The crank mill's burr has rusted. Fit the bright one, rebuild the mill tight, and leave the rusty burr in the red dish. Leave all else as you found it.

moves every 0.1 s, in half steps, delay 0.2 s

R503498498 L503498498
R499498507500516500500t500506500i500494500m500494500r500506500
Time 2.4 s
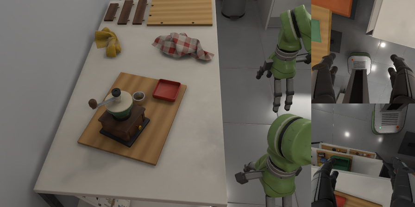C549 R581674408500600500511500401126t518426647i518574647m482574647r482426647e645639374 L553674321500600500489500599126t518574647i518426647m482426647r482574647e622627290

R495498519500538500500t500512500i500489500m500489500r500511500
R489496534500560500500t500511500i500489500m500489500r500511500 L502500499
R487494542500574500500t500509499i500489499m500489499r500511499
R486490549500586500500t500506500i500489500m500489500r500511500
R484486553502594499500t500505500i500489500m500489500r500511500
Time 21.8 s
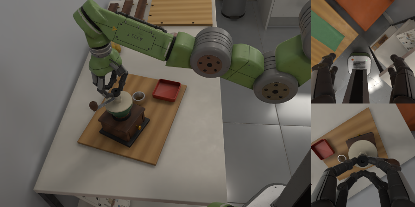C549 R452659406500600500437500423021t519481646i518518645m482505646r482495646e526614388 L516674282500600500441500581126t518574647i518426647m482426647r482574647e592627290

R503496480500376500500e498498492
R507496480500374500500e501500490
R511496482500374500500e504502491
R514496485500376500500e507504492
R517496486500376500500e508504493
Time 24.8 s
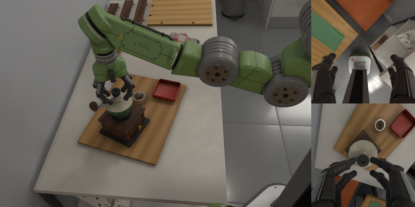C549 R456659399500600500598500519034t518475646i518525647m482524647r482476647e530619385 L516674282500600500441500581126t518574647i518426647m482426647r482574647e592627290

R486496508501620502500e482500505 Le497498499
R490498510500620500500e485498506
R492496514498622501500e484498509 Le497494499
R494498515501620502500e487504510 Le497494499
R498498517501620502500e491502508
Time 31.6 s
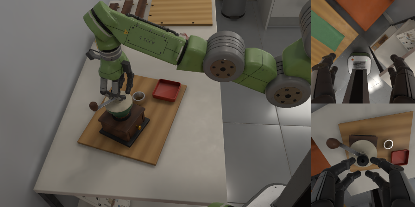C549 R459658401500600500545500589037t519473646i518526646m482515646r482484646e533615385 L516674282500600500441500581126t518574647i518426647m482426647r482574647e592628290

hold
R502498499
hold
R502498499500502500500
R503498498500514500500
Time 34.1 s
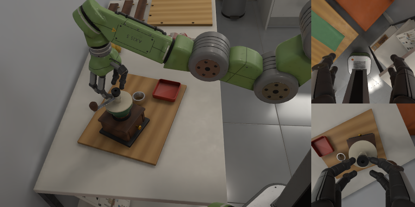C549 R452658406500600500426500432032t519476646i518524646m482523647r482477647e525617388 L516674282500600500441500580126t518574647i518426647m482426647r482574647e592627290

R522498502500622500500t500504500i500500501m500495500r500505500e512506500
R521498497501622502500t500504500m500495500r500505500e512506498
R521498493500616500500t500499500i500501500m500495500r500505500e512504498
R517498493500596500500m500495500r500505500e510502497
R512498493500572500500m500495500r500505500e503506498
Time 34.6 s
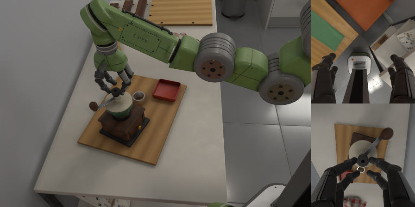C549 R457658407500600500406500534026t519480647i518522647m482515647r482485647e528618389 L516674282500600500441500580126t518574647i518426647m482426647r482574647e592627290

R507498496500540500500m500495500r500505500e500506500
R505498497500516500500m500495500r500505500e500502500
Rm500495500r500505500
R504498500m500495500r500505500
Rt500509498i500487496m500489495r500511495
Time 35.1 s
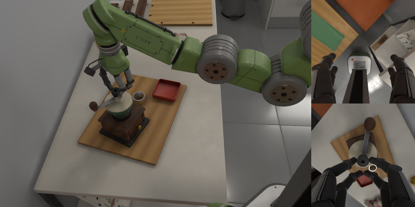C549 R458658406500600500430500571028t519478647i518522647m482509647r482491647e530619388 L516674282500600500441500581126t518574647i518426647m482426647r482574647e592627290

Rt500518493i500474489m500478487r500522487
Rt500524489i500466483m500470479r500530479
Rt500522490m500471481r500529481
R503496498501496502500m500471481
R501496502500476500500i500468484
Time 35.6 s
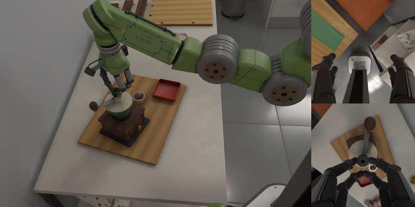C549 R458659406500600500429500571021t519482646i518519646m482505646r482495645e530619388 L516674282500600500441500581126t518574647i518426647m482426647r482574647e592627290

R498496504500450500500
R491496505498418501500
R487496505498394501500
R486496503500382500500
R486496499501378502500e484486500
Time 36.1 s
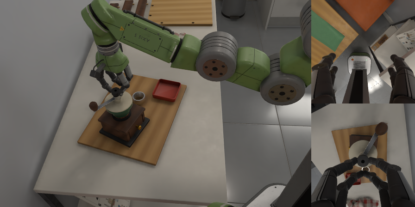C549 R457659407500600500406500534021t519481646i518519646m482505646r482495645e529617388 L516674282500600500441500581126t518574647i518426647m482426647r482574647e592627290

R485496494501378502500e484496500
R487496489500378500500e483500498
R488496486500378500500e485494494
R491496484500378500500e490496494
R496496481500378500500e492500493
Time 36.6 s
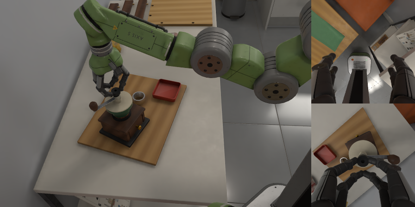C549 R452658406500600500426500433021t519481646i518519646m482505646r482495645e526614388 L516674282500600500441500581126t518574647i518426647m482426647r482574647e592627290

R500496479500378500500e495502491
R503496480500378500500e500502491
R507496480500378500500e502500492
R512496481500378500500e505502493
R514496485500378500500e508504493
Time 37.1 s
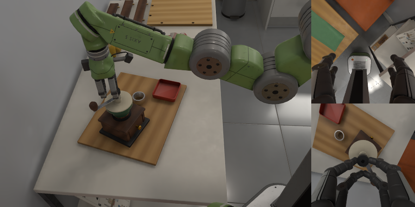C549 R451658402500600500526501404021t519481646i518519646m482505646r482495645e525614387 L516674282500600500441500581126t518574647i518426647m482426647r482574647e592627290

R518496487500378500500e509504495
R519496489500380500500e510504494
R521496493500378500500e511504496
R522496499502378499500e511502499
R522496502502378499500e510502501
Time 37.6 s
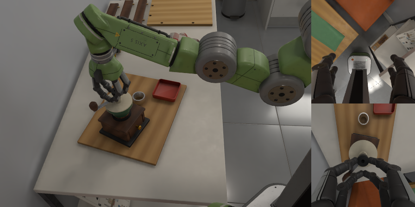C549 R454658399499600500598501478021t519482646i518519646m482505646r482495645e528615385 L516674282500600500441500580126t518574647i518426647m482426647r482574647e592627290

R522496506500378500500e508502502
R519496510499378498500e507502505
R516496512500382500500e503498505
R511496512500398500500e501500506
R509498511500420500500
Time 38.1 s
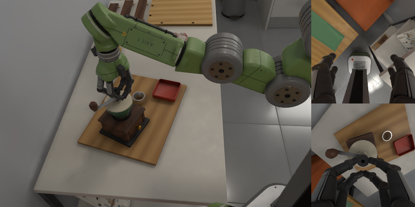C549 R459658400500600500564500577021t519482646i518519646m482505646r482495645e532616385 L516674282500600500441500580126t518574647i518426647m482426647r482574647e592627290

R507498508500446500500
R505498504500468500500
R503494501502484499500
R504490500
R504486500e497500499
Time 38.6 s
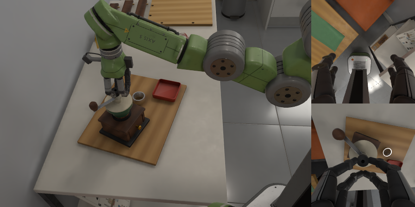C549 R460658402500600500515500599021t519481646i518519646m482505646r482495645e533615386 L516674282500600500441500580126t518574647i518426647m482426647r482574647e592627290

R504486500e496502500
R502486499e496498500
R502486499e497494499
Re497498499
hold
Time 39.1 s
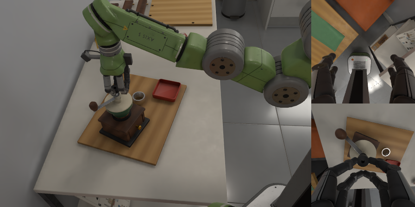C549 R460655402500600501514499599021t519481646i518519646m482505646r482495645e533614386 L516674282500600500441500581126t518574647i518426647m482426647r482574647e592627290

hold
hold
R506474499500502500500
R509452495500506500500
R516450484499516503500e503482494 Le497498499
R526470469500530500500e517500486
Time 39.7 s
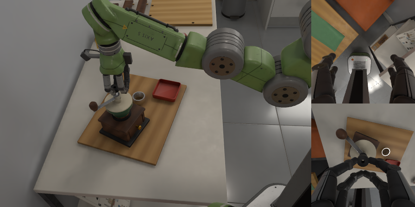C549 R460653402500600500514500599021t519481646i518519646m482505646r482495645e532612386 L516674282500600500441500581126t518574647i518426647m482426647r482574647e592627290

R539508451500548500500
R548542438500560500500t499522490i501468485
R554570433500564500500
R554578433499566498500
R551586439499562498500
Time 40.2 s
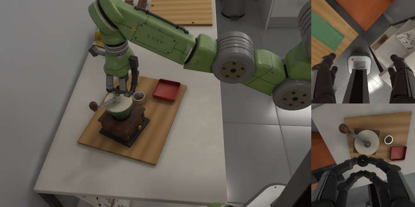C549 R467651393499600501545500589021t519482646i518519646m482505646r482495645e539616381 L516674282500600500441500580126t518574647i518426647m482426647r482574647e592627290

R545592445499556498500
R537600456500546500500
R531604462500538500500e539570487
R524604473498528501500
R516602479498520501500e528554496 Le497498499
